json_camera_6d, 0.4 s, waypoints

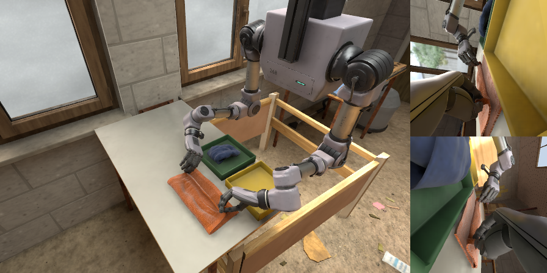R -75 136 979, -46 89 2, 57 31 -76, 0, tips 14 48 121, 21 59 127, 5 55 126, -11 48 122, -29 49 110. L 73 263 822, -66 72 23, 58 68 -46, 0, tips 16 -50 120, 22 -63 127, 5 -57 126, -11 -51 122, -29 -52 109. Base. Camera 759, 0 -78 -63
{"right": {"position": [-0.075, 0.136, 0.979], "rotation": [0.687, 0.337, 0.644, 0.565, 0.309, -0.765], "gripper": 0.000, "thumb": [0.014, 0.048, 0.121], "index": [0.021, 0.059, 0.127], "middle": [0.005, 0.055, 0.126], "ring": [-0.011, 0.048, 0.122], "little": [-0.029, 0.049, 0.110]}, "left": {"position": [0.073, 0.263, 0.822], "rotation": [0.482, 0.168, 0.860, 0.578, 0.677, -0.456], "gripper": 0.000, "thumb": [0.016, -0.050, 0.120], "index": [0.022, -0.063, 0.127], "middle": [0.005, -0.057, 0.126], "ring": [-0.011, -0.051, 0.122], "little": [-0.029, -0.052, 0.109]}, "base": [0.000, 0.000, 0.000]}

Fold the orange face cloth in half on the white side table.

{"right": {"position": [-0.072, 0.135, 0.980], "rotation": [0.687, 0.336, 0.644, 0.565, 0.309, -0.765], "gripper": 0.000, "thumb": [0.017, 0.053, 0.117], "index": [0.020, 0.049, 0.122], "middle": [0.005, 0.055, 0.123], "ring": [-0.012, 0.058, 0.123], "little": [-0.031, 0.060, 0.111]}, "left": {"position": [0.075, 0.263, 0.822], "rotation": [0.482, 0.168, 0.860, 0.578, 0.677, -0.456], "gripper": 0.000, "thumb": [0.015, -0.040, 0.122], "index": [0.021, -0.058, 0.124], "middle": [0.005, -0.062, 0.125], "ring": [-0.012, -0.059, 0.122], "little": [-0.031, -0.062, 0.110]}, "base": [0.000, 0.000, 0.000]}
